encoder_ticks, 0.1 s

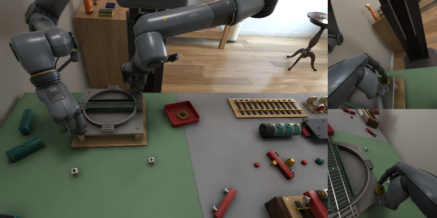R joints 3 44 -13 115 45 -66 -1, 536 -271 78, -1 -1 -100, 88 48 -1, 18, tips 16 23 123, 26 70 124, 6 44 74, -13 40 67. L joints 76 29 -84 99 115 -66 -78, 375 -87 81, 1 -1 -100, 88 47 0, 8, tips 15 -28 123, 25 -62 125, 6 -44 64, -13 -42 57. Torso joints 687. Base. Camera 903 -113 510, -68 18 -71, 17 98 9
2087,2548,1904,3359,2563,1295,2035,18,16,23,123,26,70,124,6,44,74,-13,40,67,2910,2377,1093,3172,3354,1300,1155,8,15,-28,123,25,-62,125,6,-44,64,-13,-42,57,687,0,0,2048

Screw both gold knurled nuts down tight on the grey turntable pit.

2167,2604,1906,3268,2853,1253,1672,18,16,23,123,25,70,124,6,44,74,-13,40,66,2938,2268,1092,3067,3370,1107,906,0,19,-44,119,24,-48,120,6,-44,64,-13,-42,56,688,0,0,2048
